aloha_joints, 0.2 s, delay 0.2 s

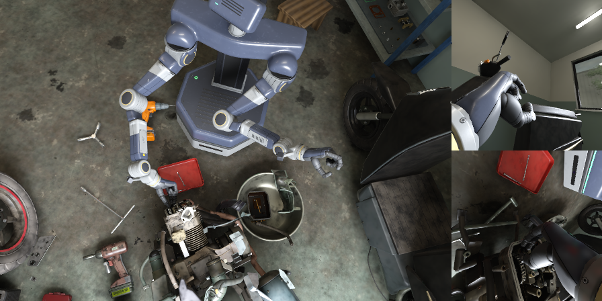R joints 31 62 -77 53 -81 62 -3, 642 -99 291, 70 57 -43, -67 33 -66, 14, tips 15 32 125, 23 61 125, 6 60 125, -10 41 59, -21 39 54. L joints -40 52 83 113 -35 15 14, 453 483 677, 66 75 4, 40 -32 -86, 12, tips 18 -28 106, 17 -66 108, 6 -43 74, -10 -40 66, -22 -39 60. Torso joints 22. Base. Camera 881 62 1641, -38 1 -92, -24 97 11
[-0.705, 0.904, 1.444, 1.976, -0.612, 0.254, 0.249, 0.13, 0.018, -0.028, 0.106, 0.017, -0.066, 0.108, 0.006, -0.043, 0.074, -0.010, -0.040, 0.066, -0.022, -0.039, 0.060, 0.542, 1.079, -1.349, 0.918, -1.411, 1.082, -0.047, 0.14, 0.015, 0.032, 0.125, 0.023, 0.061, 0.125, 0.006, 0.060, 0.125, -0.010, 0.041, 0.059, -0.021, 0.039, 0.054, 0.022, 0.000, 0.000, 0.000]

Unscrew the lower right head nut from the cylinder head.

[-0.705, 0.904, 1.445, 1.976, -0.611, 0.254, 0.249, 0.13, 0.018, -0.027, 0.106, 0.017, -0.067, 0.108, 0.006, -0.044, 0.073, -0.010, -0.040, 0.066, -0.022, -0.039, 0.060, 0.487, 0.933, -1.081, 0.606, -0.985, 1.240, 0.126, 0.14, 0.015, 0.033, 0.125, 0.023, 0.061, 0.125, 0.006, 0.061, 0.125, -0.010, 0.041, 0.062, -0.021, 0.039, 0.057, 0.022, 0.000, 0.000, 0.000]
